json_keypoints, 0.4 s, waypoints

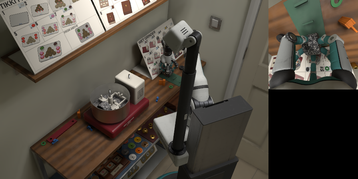R 678 -141 915, 7 -11 -99, 68 73 -3, 54, tips 0 -36 146, 30 -8 144, 19 24 145, -22 31 147, -33 -11 146. Base. Camera -821 722 2286, 68 -28 -68, -37 -93 0
{"arm": {"points": [669.6, -127.8, 1033.8, 652.2, -167.7, 916.0, 702.8, -113.9, 913.5], "thumb": [0.0, -35.9, 146.1], "index": [29.6, -7.6, 144.2], "middle": [19.2, 24.1, 145.0], "ring": [-22.1, 31.2, 147.0], "little": [-33.3, -10.7, 146.4]}, "base": [0.0, 0.0, 0.000]}

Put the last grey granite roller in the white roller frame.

{"arm": {"points": [669.4, -127.2, 1071.9, 656.6, -161.3, 953.9, 696.5, -118.7, 951.7], "thumb": [0.0, -18.4, 138.9], "index": [14.7, -10.6, 138.2], "middle": [4.0, 15.2, 137.0], "ring": [-7.8, 6.4, 134.0], "little": [-9.3, -2.7, 134.4]}, "base": [-0.1, -0.2, 0.000]}
